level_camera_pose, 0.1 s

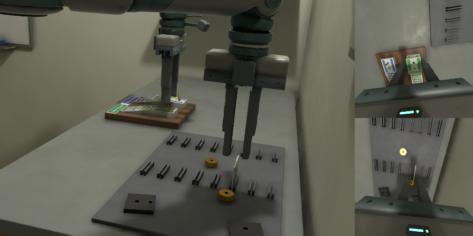R 118 248 627, 0 100 1, 96 0 -28, 22. L -7 262 1028, 0 100 0, -26 0 -97, 50. Base. Camera 338, 2 30 95, 100 -6 0
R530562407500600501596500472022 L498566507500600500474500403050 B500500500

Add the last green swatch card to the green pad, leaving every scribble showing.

R530563407500600500596500473022 L498566507500600500474500403044
